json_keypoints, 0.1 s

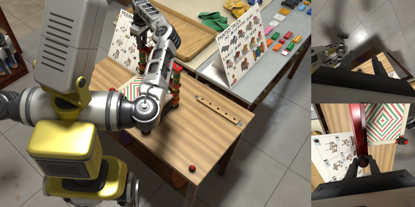R 596 -150 1028, -1 0 -100, -86 51 1, 31. L 349 380 1079, 0 0 -100, 100 6 0, 54. Base. Camera -456 -288 1899, 62 4 -78, 7 -100 0
{"right": {"points": [596.7, -150.8, 1148.0, 617.9, -163.3, 1027.8, 574.3, -137.5, 1028.1]}, "left": {"points": [348.6, 380.0, 1199.3, 386.2, 381.6, 1079.5, 312.2, 377.5, 1079.2]}, "base": [0.0, 0.0, 0.000]}

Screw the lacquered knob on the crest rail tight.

{"right": {"points": [597.5, -151.7, 1148.0, 626.0, -168.9, 1027.8, 568.1, -133.9, 1028.1]}, "left": {"points": [348.9, 379.9, 1199.4, 386.4, 381.5, 1079.5, 312.4, 377.4, 1079.2]}}
